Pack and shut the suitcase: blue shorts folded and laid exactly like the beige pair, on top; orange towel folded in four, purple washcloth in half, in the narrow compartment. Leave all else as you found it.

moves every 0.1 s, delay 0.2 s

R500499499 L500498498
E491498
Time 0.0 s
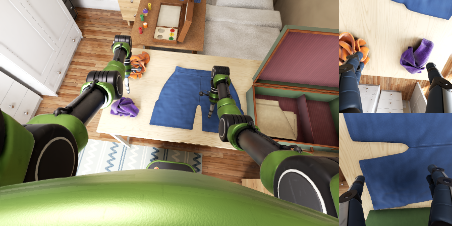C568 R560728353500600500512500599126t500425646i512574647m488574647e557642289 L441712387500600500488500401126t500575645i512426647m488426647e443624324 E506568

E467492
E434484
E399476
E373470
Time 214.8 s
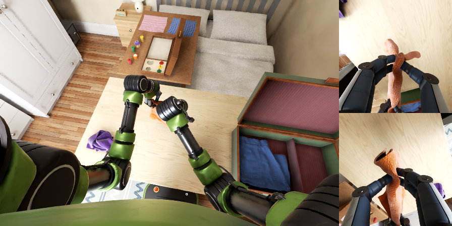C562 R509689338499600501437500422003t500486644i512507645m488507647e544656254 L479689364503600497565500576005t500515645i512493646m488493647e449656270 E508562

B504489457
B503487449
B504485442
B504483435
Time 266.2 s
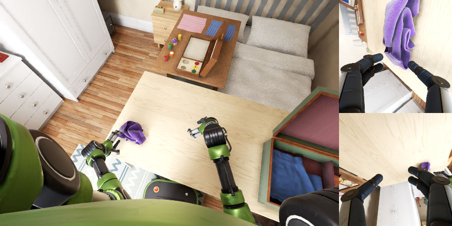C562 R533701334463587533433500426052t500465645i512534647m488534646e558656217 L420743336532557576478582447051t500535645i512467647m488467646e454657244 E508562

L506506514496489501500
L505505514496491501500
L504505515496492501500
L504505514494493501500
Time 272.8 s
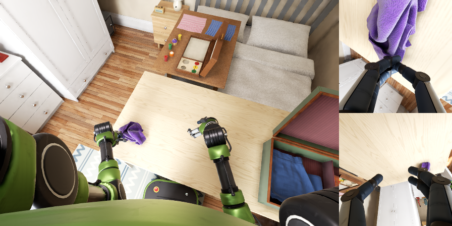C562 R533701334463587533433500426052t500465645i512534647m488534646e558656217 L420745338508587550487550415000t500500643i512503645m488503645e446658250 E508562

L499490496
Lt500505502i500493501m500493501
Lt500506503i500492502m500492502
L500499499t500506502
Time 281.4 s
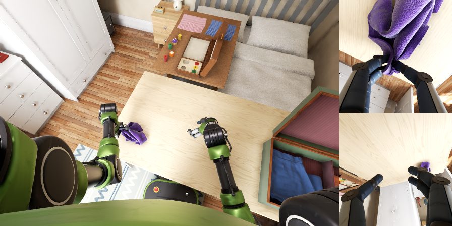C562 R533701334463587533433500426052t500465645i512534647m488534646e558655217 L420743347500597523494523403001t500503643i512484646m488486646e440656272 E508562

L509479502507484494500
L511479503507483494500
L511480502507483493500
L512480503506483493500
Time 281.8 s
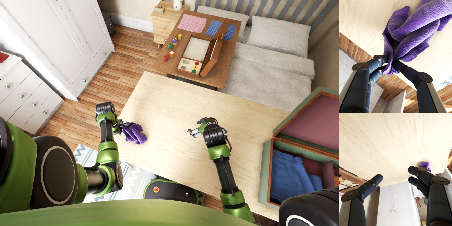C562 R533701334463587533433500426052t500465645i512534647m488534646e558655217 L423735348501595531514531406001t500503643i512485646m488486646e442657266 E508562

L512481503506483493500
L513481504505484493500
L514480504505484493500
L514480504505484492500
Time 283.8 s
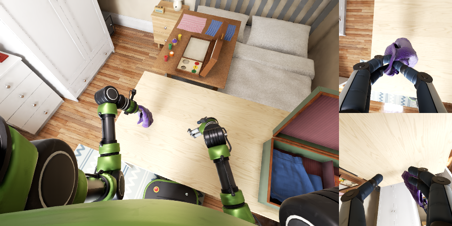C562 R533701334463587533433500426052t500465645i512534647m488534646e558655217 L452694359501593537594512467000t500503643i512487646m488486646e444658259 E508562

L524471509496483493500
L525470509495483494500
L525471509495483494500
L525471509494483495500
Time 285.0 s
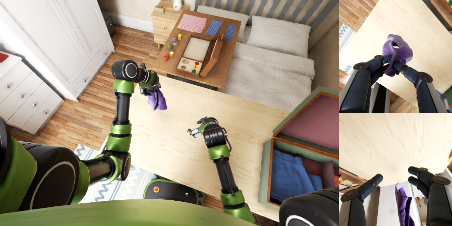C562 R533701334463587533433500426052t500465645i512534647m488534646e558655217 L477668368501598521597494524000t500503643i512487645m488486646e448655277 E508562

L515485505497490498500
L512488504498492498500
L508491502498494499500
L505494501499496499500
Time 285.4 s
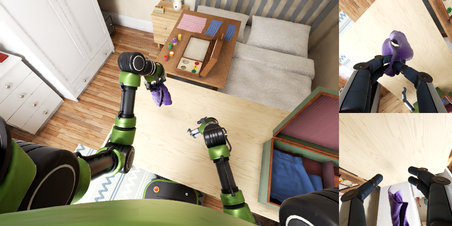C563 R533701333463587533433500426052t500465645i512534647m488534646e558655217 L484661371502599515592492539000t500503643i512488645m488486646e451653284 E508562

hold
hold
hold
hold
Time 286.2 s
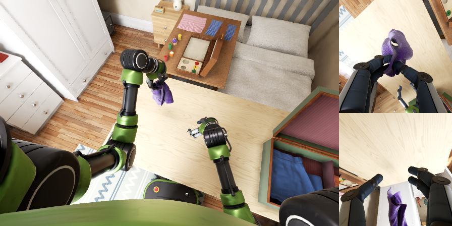C562 R533701333463587533433500426052t500465645i512534647m488534646e558655217 L486659372502599514590492544000t500503643i512488645m488486646e452652286 E508562

hold
hold
hold
hold
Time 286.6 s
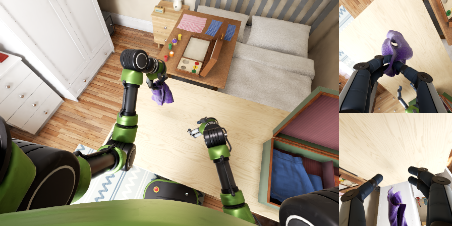C562 R533701334463587533433500426052t500465645i512534647m488534646e558655217 L486659372502599514590492544000t500503643i512488645m488486646e452652286 E508562

hold
hold
hold
hold
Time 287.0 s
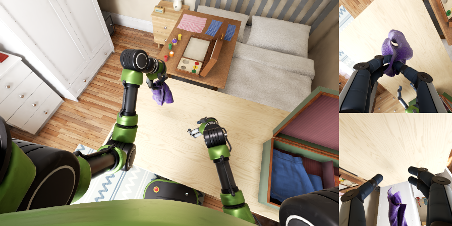C562 R533701334463587533433500426052t500465645i512534647m488534646e558655217 L486659372502599514590492544000t500503643i512488645m488486646e452652286 E508562

hold
hold
hold
hold
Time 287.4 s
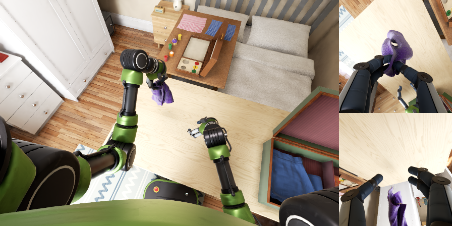C562 R533701334463587533433500426052t500465645i512534647m488534646e558655217 L486659372502599514590492544000t500503643i512488645m488486646e452652286 E508562

hold
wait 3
R498499500501501500500t500506500i500494500m500494500 L500500499500499500500
R496499501502502501500t500512500i500488500m500488500
R494498503503503502500t500512500i500488500m500488500 L501501500500498500500
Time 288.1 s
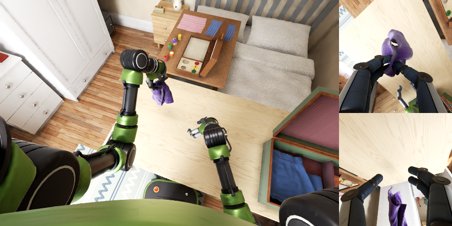C562 R533701334463587533433500426052t500465645i512534647m488534646e558655217 L486659372502599514590492544000t500503643i512488645m488486646e452652286 E508562

R492498505503504502500t500504499i500497499m500497499 L501502500500497500500
R489498507504506503500t500513496i500490497m500490497 L502503501500496500500
R487497509506507503500t500504499i500497499m500497499 L503504501500495500500
R484497511507508504500t500512496i500490498m500490498 L503504502500494500500
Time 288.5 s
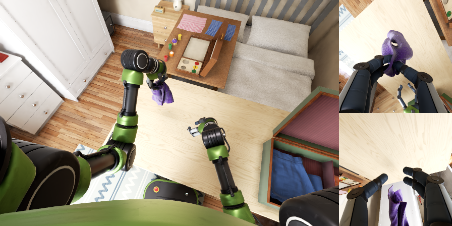C562 R531701335462585536431500428030t500476645i512523647m488523646e558655217 L486660372502599514589492545000t500503643i512488645m488486646e452652286 E508562

R482496512508509504500t500496502i500502502m500502502 L504505502500493500500m500521491
R481496513508510505500t500504500i500497500m500498500 L503505502501493500500
R480496513508511505500t500493503i500504502m500505502 L503506502501492500500
R480496514509511505500i500503501m500503501 L503506502501493500500
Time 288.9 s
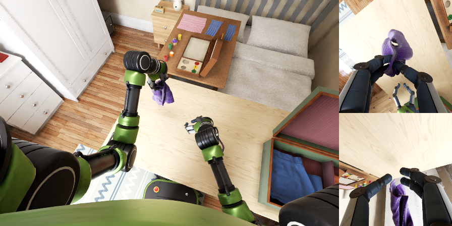C562 R526700339463581546425502434015t500484643i512517645m488517645e560656219 L487661373501599513586492551000t500503643i512488645m488486646e453652285 E508562

R480496514509510505500 L504506503500493500500
R480496514509510505500 L504506503500493500500
R480496514508510505500 L504506503500492500500
R480496514508510505500 L504505503501492500500
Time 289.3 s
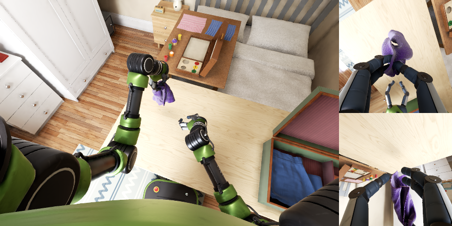C562 R520699344465573558417504445025t500478645i512520647m488520646e560656223 L488664374500599514581492558000t500503643i512488645m488486646e453652284 E508562

R480496513508510505500 L504505502501493500500
R480496513508510505500 L504506502500493500500
R480496513508511505500 L503506502500493500500
R480496514508511505500 L503506502500493500500
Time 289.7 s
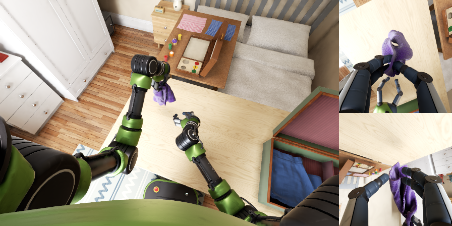C563 R513697349468566569411504455026t500478645i512521647m488521646e559657229 L490666376499599514576492565000t500503643i512488645m488486646e454652283 E508562

R480496514508510504500 L503505503501493500500
R482497513508509504500 L504505502500493500500
R484497511507508504500 L503505502500494500500
R486497509506507504500 L503504501500495500500
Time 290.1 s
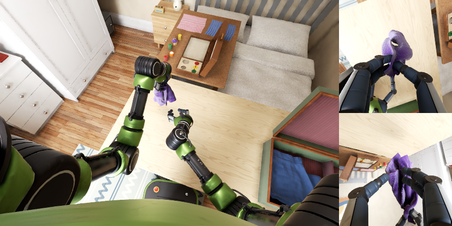C562 R507696355474557578406502467026t500478645i512521647m488521646e555658236 L491668377498599514571492570000t500503643i512488645m488486646e455653283 E508562

R488497507505506503500 L502503501501496500500
R491498505504505502500 L502502500501496500500
R494499504 L502501500
R496499502501502501500 L501500500500498500500
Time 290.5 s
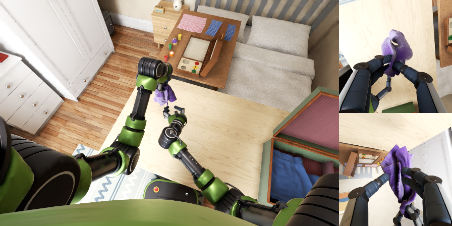C563 R502695359479550584403501476026t500478645i512521647m488521646e551658241 L492670378497599514566492575000t500503643i512488645m488486646e455652283 E508562

hold
hold
hold
R500500500
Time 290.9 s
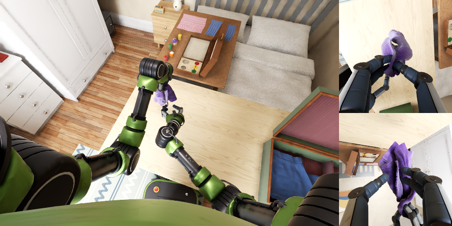C563 R500695360481548586402500479026t500478645i512521647m488521646e549657243 L492670378496599514564492576000t500503643i512488645m488486646e456652283 E508562

R499501502
R497502505
R496504508
R495506510
R494507512
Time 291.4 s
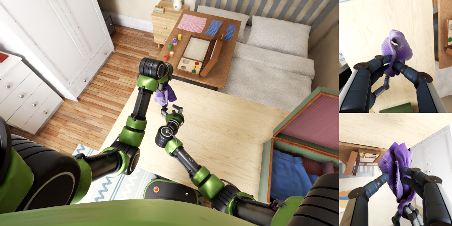C562 R500695361481548586402500479026t500478645i512521647m488521646e548657244 L492670378496599514564492576000t500503643i512488645m488486646e456652283 E508562

R494507514
R494508514
R495508514
R496508514
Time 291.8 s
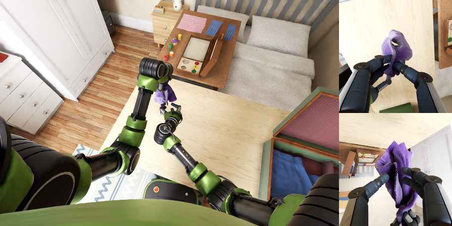C563 R498698365481548586402500479026t500478645i512521647m488521646e545657248 L492670378496599514564492576000t500503643i512488645m488486646e456652283 E508562

R497507513
R498506511
R499504508
R499502506
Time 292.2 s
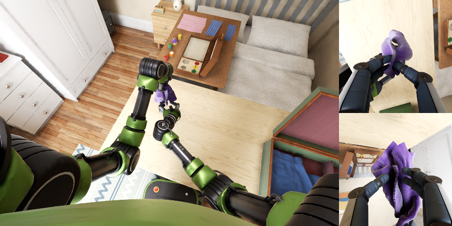C563 R496701370481548586402500479026t500478645i512521647m488521646e542656252 L492670378496599514564492576000t500503643i512488645m488486646e456652283 E508562

R500501503
hold
hold
hold
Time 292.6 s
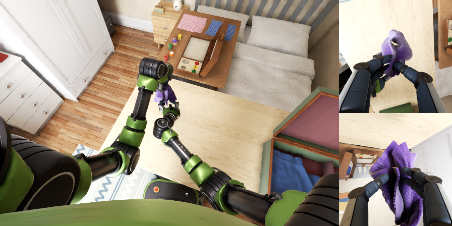C563 R496702373481548586402500479026t500478645i512521647m488521646e540655255 L492670378496599514564492576000t500503643i512488645m488486646e456652283 E508562

Rt500505500i500495500m500495500
hold
Rt500505500i500495500
Rt500505500i500495500m500495500
Rt500505500i500495500m500495500
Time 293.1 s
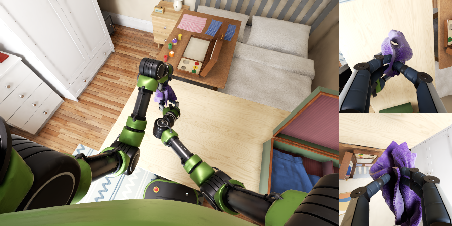C563 R496702373481548586402500479018t500482645i512517647m488517646e540655255 L492670378496599514564492576000t500503643i512488645m488486646e456652283 E508562

Rt500505500i500495500m500495500
Rt500505500i500494500m500495500
Rt500505500i500494500m500495500
Rt500505500i500494500m500495500
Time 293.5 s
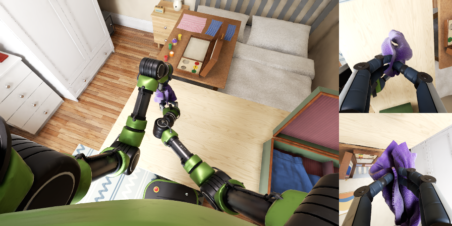C563 R496702373481548586402500479007t500487646i512512647m488512647e540655255 L492670378496599514564492576000t500503643i512488645m488486646e456652283 E508562

Rt500505500i500494500m500495500
Rt500506499i500493499m500494499
Rt500502499i500492499m500493499
Rm500492499
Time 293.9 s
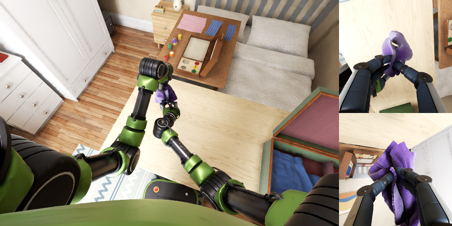C563 R496702373481548586402500479001t500490647i512508648m488509648e540655255 L492670378496599514564492576000t500503643i512488645m488486646e456652283 E508562

Ri500496498
Rt500516493i500489494m500490495
Rt500527486i500481489m500483490
Rt500534479i500474485m500476485
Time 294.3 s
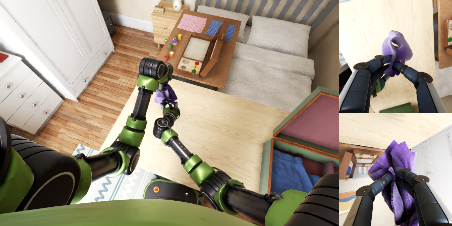C563 R496702373481548586402500479001t500487647i512505649m488506648e540655255 L492670378496599514564492576000t500503643i512488645m488486646e456652283 E508562

Rt500533480
Rm500476486
hold
hold
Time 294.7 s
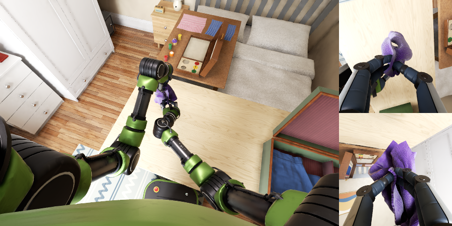C563 R496702373481548586402500479000t500489646i512506648m488506648e540655255 L492670378496599514564492576000t500503643i512488645m488486646e456652283 E508562

hold
hold
hold
hold
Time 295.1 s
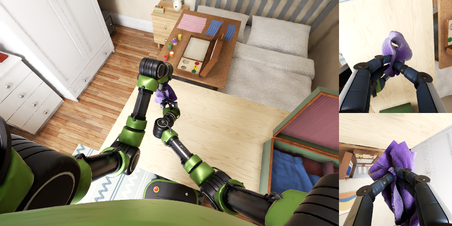C563 R496702373481548586402500479000t500489646i512506648m488506648e540655255 L492670378496599514564492576000t500503643i512488645m488486646e456652283 E508562

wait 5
R502499498500499499500 L500500500499500500500
R504499496498498499500 L499500502499500499500
R508498494497496498500 L498501505497501498500
R511497493495494498500 L497502508497501498500
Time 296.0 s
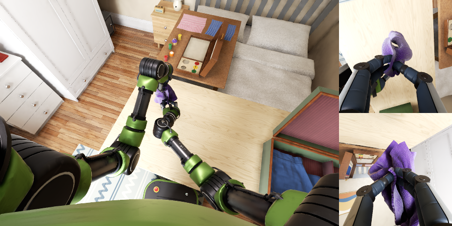C563 R496702373481548586402500479000t500489646i512506648m488506648e540655255 L492670378496599513564492576000t500503643i512488645m488486646e456652283 E508562

R514495490493492497500 L496505511495501497500
R516493489492491497500 L496508514495501497500
R518490487492490497500 L495510516494501496500
R518487487492490496500 L495513516494502496500
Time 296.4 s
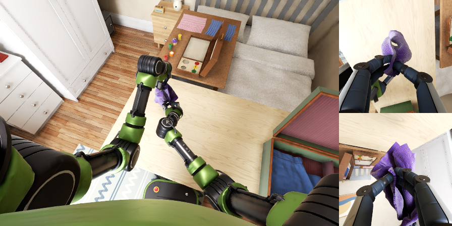C563 R499701371478553582404501473000t500489646i512506648m488506648e544656251 L491672381499600509565494576000t500503643i512488645m488487646e456651286 E508562

R517484488492490496500 L496515515494502496500
R516482489491490496500 L496518514494502496500
R514481491491490496500 L498519513494501496500
R512481493491490496500 L499519511494501496500
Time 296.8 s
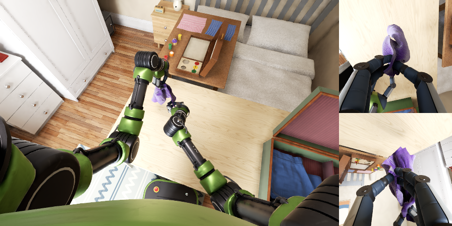C563 R504698367471562573408502462000t500490646i512506648m488506648e549657245 L490676386503600502566496575000t500503643i512488645m488487646e455649293 E508562

R510484495492491497500 L501516508495501496500
R508487496493492497500 L502513505496501497500
R506490497495494498500 L502509503497501497500
R504492498496495498500 L501507502
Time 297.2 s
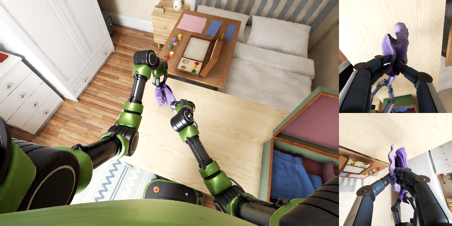C563 R509692364466570563413501451000t500490646i512506648m488506648e551657243 L490683390508600494567499574000t500503643i512488645m488487646e455646298 E508562

L500504501499500499500
L500501500
hold
hold
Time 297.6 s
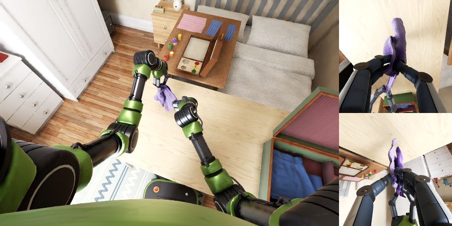C563 R510689364463574556416500445000t500490646i512506648m488506648e551657244 L490686391510599491568500573000t500503643i512488645m488487646e455645299 E508562

hold
Lt500484490i500513494m500516493
Lt500504499i500500499m500502498
Lt500521502i500488501m500490500
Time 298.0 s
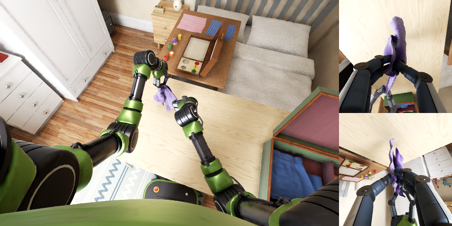C563 R510689364463574556416500445000t500490646i512506648m488506648e551657244 L491686391511599490568500573000t500503643i512488645m488487646e455645300 E508562

Lt500524503i500486502m500486501
Lt500523502i500487502m500485502
Lt500510501i500494501m500493501
R500499499 Lt500502500m500498500
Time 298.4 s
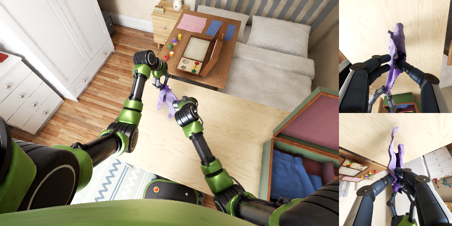C563 R510689364464574556416500445000t500490646i512506648m488506647e551657244 L490686391510599491568500573023t500519645i512479646m488480646e455645300 E508562

Lt500498500m500501500
hold
hold
hold
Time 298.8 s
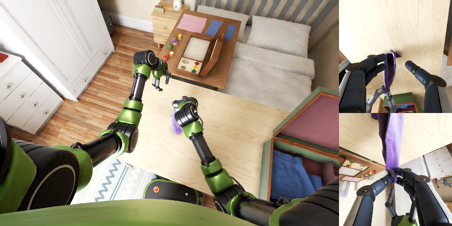C563 R510689364464574556416500445000t500490646i512506648m488506647e551657244 L490686391510599491568500573038t500529646i512474647m488473647e455645300 E508562

hold
hold
hold
hold
